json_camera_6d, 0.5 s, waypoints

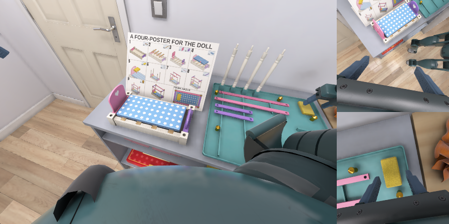R 674 -36 607, 12 36 92, 95 22 -21, 61. L -366 -98 270, 41 45 79, 39 70 -60, 110. Base. Head -27 49. Camera 495, 0 -65 -76
{"right": {"position": [0.674, -0.036, 0.607], "rotation": [0.283, -0.906, 0.316, 0.951, 0.223, -0.212], "gripper": 0.061}, "left": {"position": [-0.366, -0.098, 0.270], "rotation": [0.825, -0.555, -0.111, 0.390, 0.700, -0.598], "gripper": 0.110}, "base": [0.000, 0.000, 0.000], "head": [-0.466, 0.862]}

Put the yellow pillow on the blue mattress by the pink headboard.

{"right": {"position": [0.667, -0.010, 0.635], "rotation": [0.283, -0.906, 0.316, 0.951, 0.223, -0.214], "gripper": 0.061}, "left": {"position": [-0.366, -0.099, 0.270], "rotation": [0.825, -0.555, -0.111, 0.390, 0.700, -0.598], "gripper": 0.110}, "base": [0.000, 0.000, 0.000], "head": [-0.464, 0.862]}
